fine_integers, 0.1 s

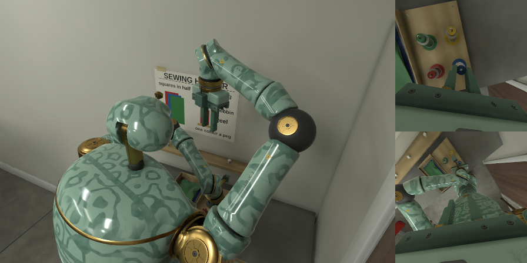R 315 -18 1354, 0 0 -100, -13 -99 0, 30. L 396 -35 907, 34 -4 -94, -14 -99 -1, 20. Base. Camera -196 -446 1749, 62 58 -53, 68 -73 1
31544,-1849,135375,31347,-2081,18,3021,39631,-3520,90738,30687,-2138,5443,1983,0,0,0

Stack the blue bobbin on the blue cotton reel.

31549,-1826,135374,31344,-2082,17,3021,39532,-3541,89894,30681,-2140,5447,1612,5,-1,-1
